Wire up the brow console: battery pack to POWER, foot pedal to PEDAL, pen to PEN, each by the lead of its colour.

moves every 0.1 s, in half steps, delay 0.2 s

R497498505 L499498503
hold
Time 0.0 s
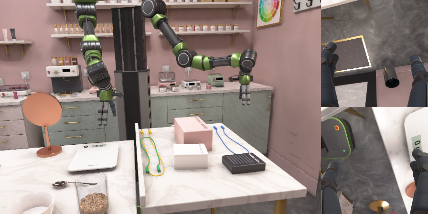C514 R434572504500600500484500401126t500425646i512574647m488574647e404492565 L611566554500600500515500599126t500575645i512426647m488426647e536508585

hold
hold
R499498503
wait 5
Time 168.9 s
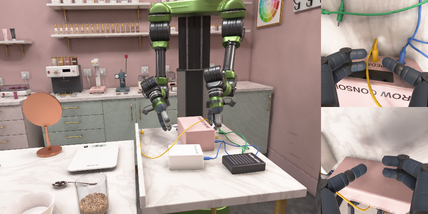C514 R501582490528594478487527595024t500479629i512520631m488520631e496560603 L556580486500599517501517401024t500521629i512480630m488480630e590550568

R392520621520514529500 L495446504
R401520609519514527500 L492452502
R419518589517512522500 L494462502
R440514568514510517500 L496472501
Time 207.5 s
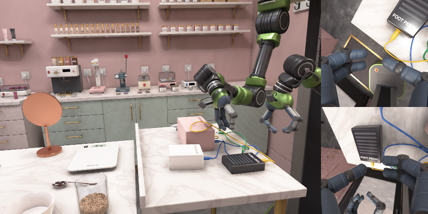C514 R559568442525592469487535593024t500479629i512520631m488520630e613554518 L601569433496594465432523570024t500521629i512480631m488480631e691557452

R508494506 L512484498540436502500
R508494506497500499500 L510486499534446502500
R506494505 L508490499527458500500
L506494500517472501500
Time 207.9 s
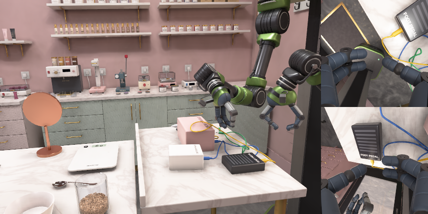C514 R560566444526591467487537592024t500479629i512520631m488520630e614555519 L603566434505599490409508540024t500521629i512480631m488480631e690557450

L506498498
R504500501
hold
hold
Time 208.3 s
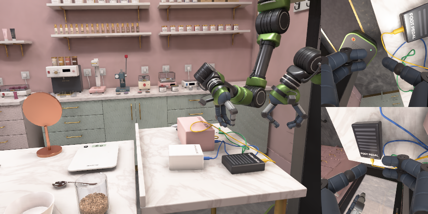C514 R560566444526591467487537592024t500479629i512520631m488520630e614555519 L603565434505600498405505529024t500521629i512480631m488480631e690557449

hold
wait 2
B499498495
B495491481
B490482463
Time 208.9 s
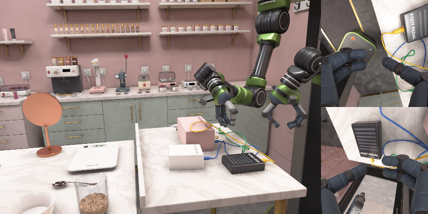C514 R560566445526591467488537592024t500479629i512520631m488520630e614555520 L603566435505600498405505530024t500521629i512480631m488480631e690557449

B485474449
R499500511498500501500 B483471442
B484472444
B487478455
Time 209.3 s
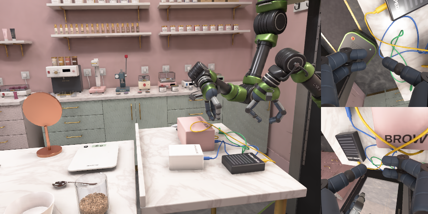C514 R550566475521591463501537593024t500479629i512520631m488520630e613555542 L590565460505600497410505543024t500521629i512480631m488480631e679557462

B492486473
B497494490
B501493499
B501485501
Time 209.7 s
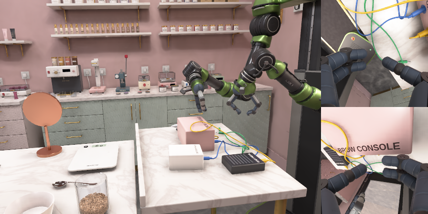C514 R545566497517591461509538592024t500479629i512520631m488520630e614555557 L585565478504600497414505551024t500521629i512480631m488480631e672557471

B500473500
B499463499
B499454500
B500447500
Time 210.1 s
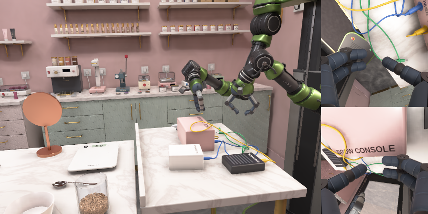C514 R542565504516591462508537593024t500479629i512520631m488520630e608555566 L582565485503600497414504550024t500521629i512480631m488480631e666556480

B501442499
B501440499
B500441501
B500445502
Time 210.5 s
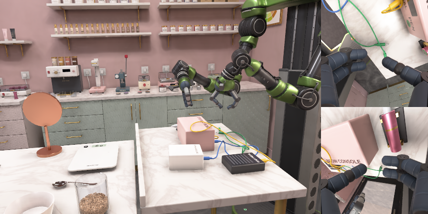C514 R528566527517591461509537592024t500479629i512520631m488520630e595554587 L567566508504600497414505551024t500521629i512480631m488480631e652556501

B500449502
B499453500
B497459499
B498467500
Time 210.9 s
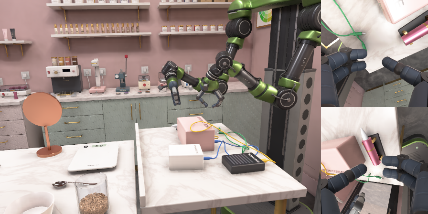C514 R517566545517591462509537592024t500479629i512520631m488520630e585555608 L556566526504600497414505550024t500521629i512480631m488480631e642556522

B500477500
B501488500
B500497505
B497497518
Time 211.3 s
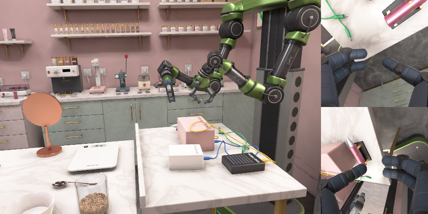C514 R511566556517591462509537592024t500479629i512520631m488520630e580555617 L550566536505600497414506551024t500521629i512480631m488480631e636556531

B495492535
B493487550
B491485559
B491484563
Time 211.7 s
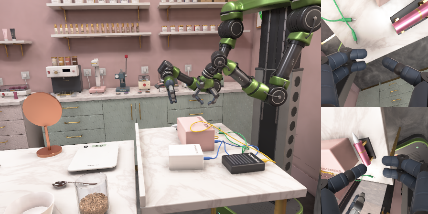C514 R516566544521591464500537593024t500479629i512520631m488520630e578555614 L557566529504600498409505542024t500521629i512480631m488480631e642556533

B492485560
B493487550
B495491534
B498496517
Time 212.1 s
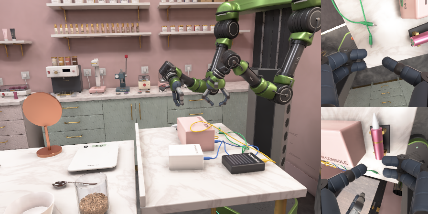C514 R525566528527591468484537591024t500479629i512520631m488520630e574555607 L568566520505600498403505526024t500521629i512480631m488480631e652556539

hold
hold
hold
hold
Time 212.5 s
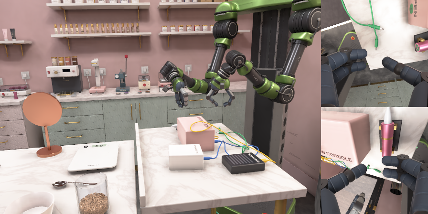C514 R527566525528591469481537591024t500479629i512520631m488520630e574555605 L570566518505600499403505523024t500521629i512480631m488480631e653556540

hold
hold
hold
hold
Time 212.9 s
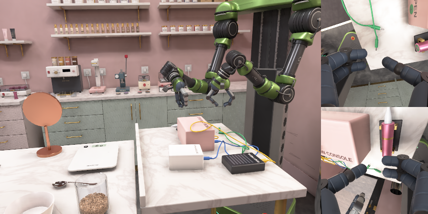C514 R527566525528591468481537591024t500479629i512520631m488520630e574555605 L570566519505600499403505523024t500521629i512480631m488480631e654556539

R491500478503502501500 L503516501
R476502451503504503500 L503534503
R454504414508506504500 L502560508
R438508385510508505500 L503578510500502500500
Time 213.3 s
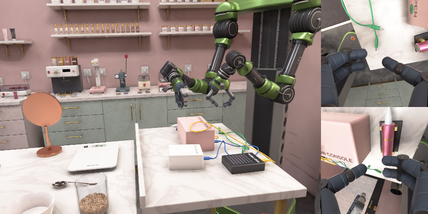C514 R525567521527591469482536592024t500479629i512520631m488520630e573554603 L570569519505600498403505523024t500521629i512480631m488480631e654556540

R430514367513510506500 L503590510
R433518364513512506500 L503590510
R445518381511510507500 L503578510
R461514410508508506500 L504560507
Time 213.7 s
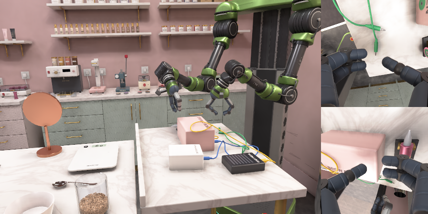C514 R515569504524593474485530594024t500479629i512520631m488520630e562545590 L570581520506600499403506524024t500521629i512480631m488480631e660558542

R477510447506506505500 L504538505
R490504474
hold
hold
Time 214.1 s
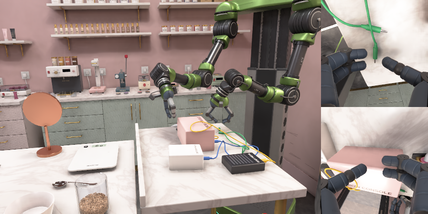C514 R510571492521595477488526596024t500479629i512520631m488520630e557537582 L571589521505600499403505524024t500521629i512480631m488480631e663559543

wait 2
L503498501
hold
L501496504
R501496502 L501496504
hold
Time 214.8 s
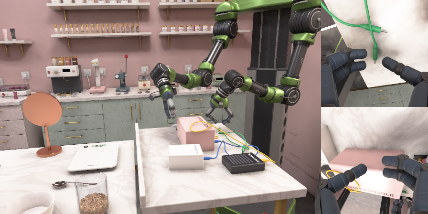C514 R510571492521595477488526596024t500479629i512520631m488520630e557537581 L571589521505600499403505524024t500521629i512480631m488480631e663559543

hold
hold
L504516499
L504534499
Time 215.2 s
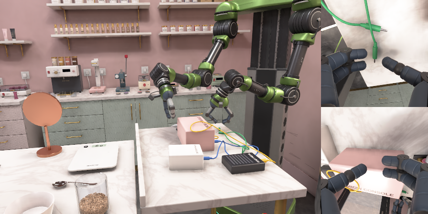C514 R509571492521595477488526596024t500479629i512520631m488520630e557537581 L571589521505600499403505524024t500521629i512480631m488480631e663559543

L504546499
L504544499
L503542501
L503538501
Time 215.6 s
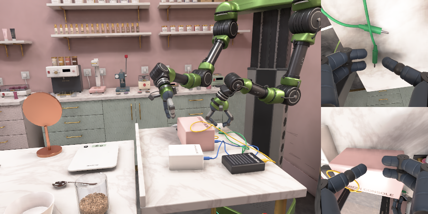C514 R509571492521595477488526596024t500479629i512520631m488520630e557537581 L571595521505600499403506524024t500521629i512480631m488480631e665559544

L503528501
hold
Lt500501501
R502500499
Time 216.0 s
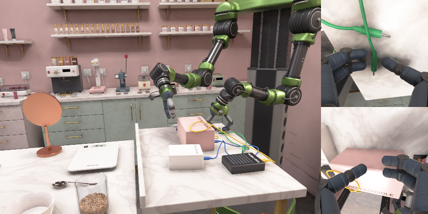C514 R509571492521595477488526596024t500479629i512520631m488520630e557537581 L570599521504600499403505524023t500520628i512480631m488480631e666559544

Lt500502502
Lt500503502
Lt500498502i500504500m500504500
Lt500497502i500505500m500505500
Li500505500m500505500
Lt500496501i500505500m500505500
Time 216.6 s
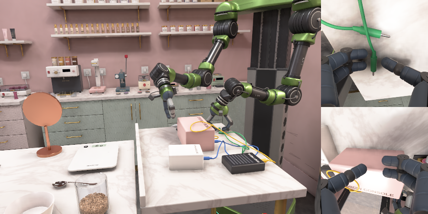C514 R509571492521595477488526596024t500479629i512520631m488520630e557537581 L570599521504600499403504524018t500518629i512484631m488483631e666559544

Lt500496501i500505500m500505500
Lt500496501i500505500m500505500
Lt500497501i500505500m500505500
Lt500497501i500505500m500505500
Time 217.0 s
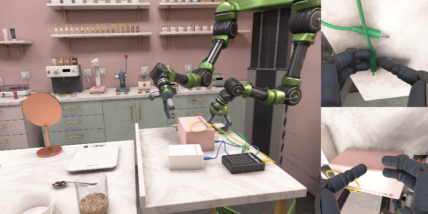C514 R509571492521595477488526596024t500479629i512520631m488520630e557537581 L570599521504600499403505524007t500513628i512489631m488489631e666559544

Lt500501501i500501500m500501500
Lt500498499i500502498m500502498
Lt500496498i500504497m500504497
Lt500495498m500505497
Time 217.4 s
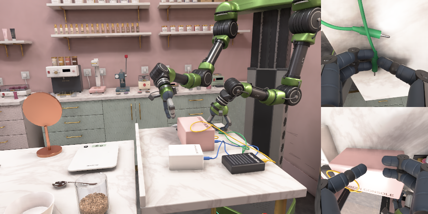C514 R509571492521595477488526596024t500479629i512520631m488520630e557537581 L570599521504600499403505524005t500513628i512491631m488490631e666559544

Li500504498
Lm500504498
hold
hold
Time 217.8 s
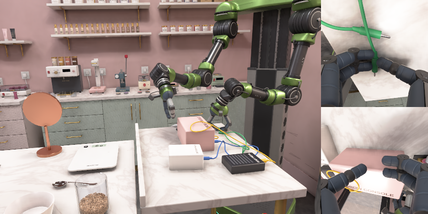C514 R509571492521595477488526596024t500479629i512520631m488520630e557537581 L570599521505600499403505524004t500512627i512491630m488491630e666559544

L504502501
L504498501
L504490501500502500500
L504484501497504499500
L503476501496506499500
L503474501494510500500
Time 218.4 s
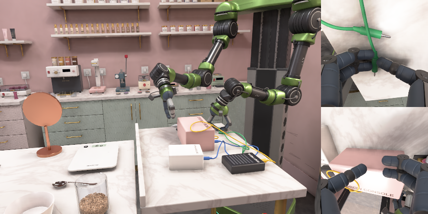C514 R509571492521595477488526596024t500479629i512520631m488520630e557537581 L571599521505600499403505524004t500512628i512491630m488490630e666559544

L500476500485522499500
R503498501 L499480498476538497500
L499482498467550496500
L497484499463558495500
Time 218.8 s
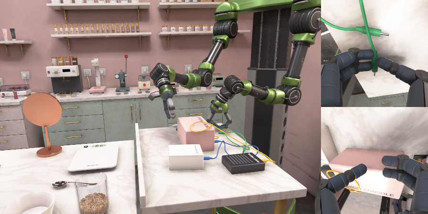C514 R509571492521595477488526596024t500479629i512520631m488520630e557537581 L571595520505599491406508534004t500512628i512491630m488490630e665559544

L499486498462562493500
L499486498462564493500
L499488498462564493500
L499488498464564493500
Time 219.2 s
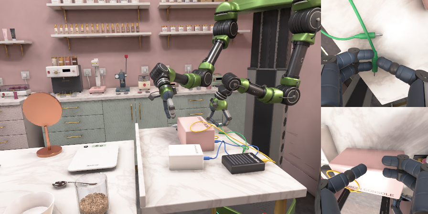C514 R509571492521595477488526596024t500479629i512520631m488520630e557537581 L570593520503596472419519556004t500512628i512491630m488490630e664559545

L499490498464564493500
L501490497465564490500
L501490496465564490500
L501490496465566490500
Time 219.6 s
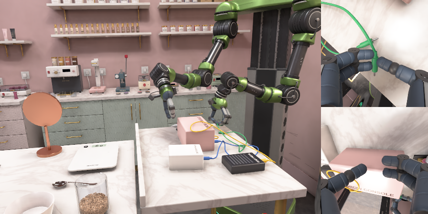C514 R509571492521595477488526596024t500479629i512520631m488520630e557537581 L570591519493589454444535575004t500512628i512491630m488490630e665559547

L501490496467566489500
L500490494467566489500
L500488494469566487500
L500490494469566487500
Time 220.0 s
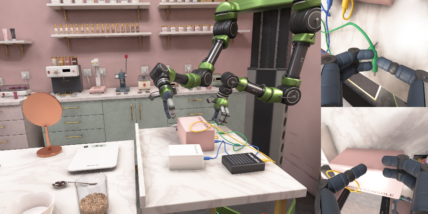C514 R509571492521595477488526596024t500479629i512520631m488520630e557537581 L569589517477578442479554582004t500512628i512491630m488490630e668560548

L500490494469566487500
L499490492470566486500
L499490492470568484500
L499490490472568484500
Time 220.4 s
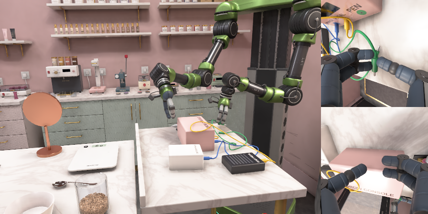C514 R509571492521595477488526596024t500479629i512520631m488520630e557537581 L568588516463571440508566574004t500512628i512491630m488490630e670560548

L499490490473568481500
L499490490473566481500
L499490490473566481500
L496492489475568481500
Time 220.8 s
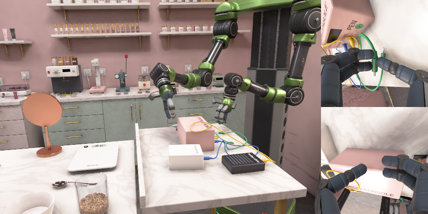C514 R509571492521595477488526596024t500479629i512520631m488520630e557537581 L568586515448567447539574555004t500512628i512491630m488490630e672561548

L496494489476568478500
L494494487476568478500
L496496487478566478500
L494498487478566476500
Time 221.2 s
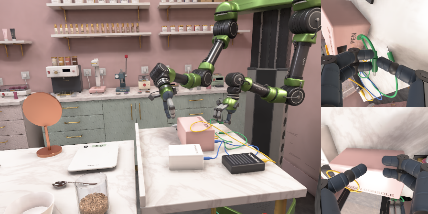C514 R509571492521595477488526596024t500479629i512520631m488520630e557537581 L567585513438566459562574525004t500512628i512491630m488490630e671560548

L494498487479566475500
L494500487479568473500
L494502487479568473500
L494504487481566473500
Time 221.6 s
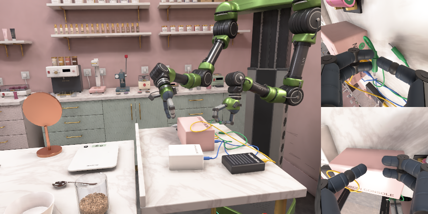C514 R509571492521595477488526596024t500479629i512520631m488520630e557537581 L565585511434571474574566492004t500512628i512491630m488490630e668560546

L494506487480566471500
L492506488480566471500
L492510488481566468500
L492510488481566468500
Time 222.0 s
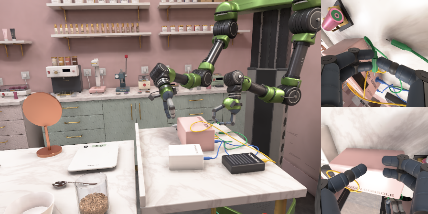C514 R509571492521595477488526596024t500479629i512520631m488520630e557537581 L564586509439579490574552457004t500512628i512491630m488490630e663559544

L492512488481564468500
L492512488483564468500
L492514488483564466500
L492514488482564464500
